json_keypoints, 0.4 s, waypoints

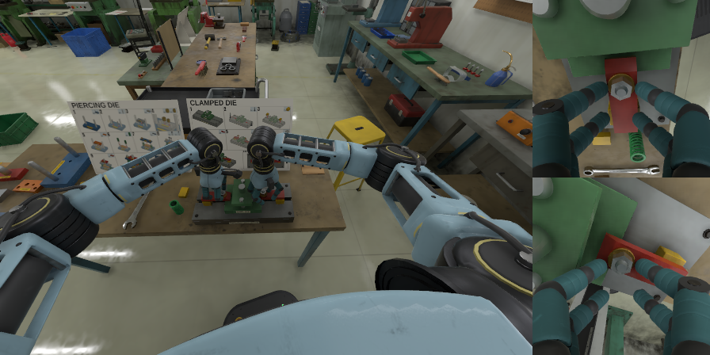R 440 -113 102, -8 -1 -100, 16 -99 0, 27, tips 19 -22 131, 19 22 131, -19 21 131, -19 -21 131. L 503 46 101, 3 8 -100, -93 36 0, 26, tips 19 21 131, 19 -21 131, -19 -20 131, -19 20 131. Base. Camera 127 -22 623, 59 -18 -79, -28 -96 0
{"right": {"points": [450.4, -111.7, 222.1, 436.7, -89.5, 102.6, 444.2, -136.2, 102.4], "thumb": [18.6, -21.7, 131.1], "index": [18.6, 21.7, 131.3], "middle": [-18.6, 21.2, 131.0], "ring": [-18.6, -21.4, 130.8]}, "left": {"points": [500.1, 36.8, 220.5, 482.1, 54.1, 100.9, 524.7, 37.8, 100.9], "thumb": [18.8, 21.0, 130.7], "index": [18.6, -20.8, 130.6], "middle": [-18.6, -20.2, 130.6], "ring": [-18.6, 20.4, 130.7]}, "base": [0.0, 0.0, 0.000]}

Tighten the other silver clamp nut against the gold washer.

{"right": {"points": [450.3, -111.6, 222.2, 436.6, -89.7, 102.7, 444.1, -135.8, 102.5], "thumb": [18.6, -21.8, 131.1], "index": [18.6, 21.8, 131.2], "middle": [-18.6, 20.4, 130.8], "ring": [-18.6, -20.9, 130.4]}, "left": {"points": [494.2, 36.9, 222.5, 469.0, 40.7, 103.0, 513.9, 52.0, 102.9], "thumb": [18.8, 21.6, 131.5], "index": [18.6, -20.1, 130.7], "middle": [-18.6, -20.7, 130.7], "ring": [-18.6, 20.9, 130.8]}, "base": [0.0, -0.1, 0.000]}
